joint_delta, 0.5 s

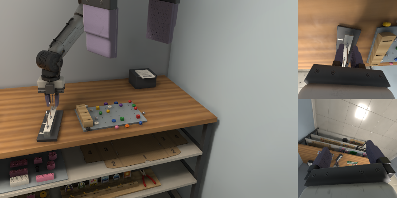R joints 76 21 -70 72 -107 99 -133, 632 -125 528, 0 0 -100, 0 -100 0, 94. L joints -28 40 -67 100 -15 -55 39, -59 205 72, 1 0 -100, 67 74 1, 22. Torso joints 655. Base. Camera 855 -385 610, -54 73 -43, 78 62 8

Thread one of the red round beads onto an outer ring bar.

L488517502545499474498506 B500500500
